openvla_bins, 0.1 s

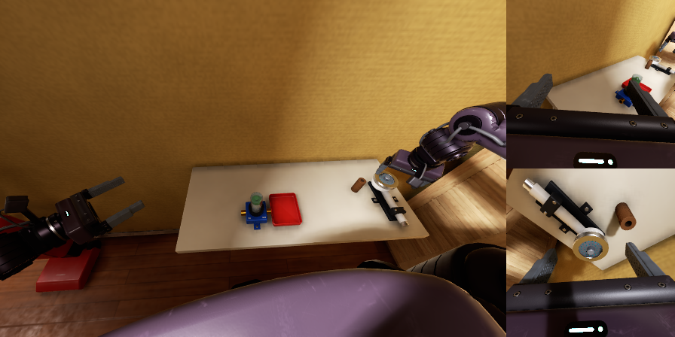R 499 32 597, 18 43 89, -83 -42 37, 100. L -321 63 439, 65 -47 60, 76 46 -47, 110. Base. Camera 642, 0 -63 -78

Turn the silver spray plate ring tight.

128 128 128 128 128 128 233 128 128 128 128 128 128 255 128 128 128
